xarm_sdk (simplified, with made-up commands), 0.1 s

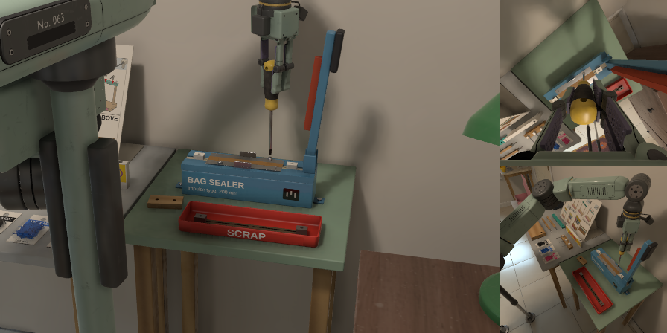R 788 -152 251, 0 -2 -100, -48 -88 1, 30. Base. Camera -449 -498 642, 87 27 -41, 31 -95 3
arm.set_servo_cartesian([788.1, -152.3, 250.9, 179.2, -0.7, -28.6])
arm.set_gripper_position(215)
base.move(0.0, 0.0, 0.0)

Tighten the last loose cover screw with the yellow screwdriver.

arm.set_servo_cartesian([788.3, -150.1, 250.9, 178.9, -0.3, 0.4])
arm.set_gripper_position(6)
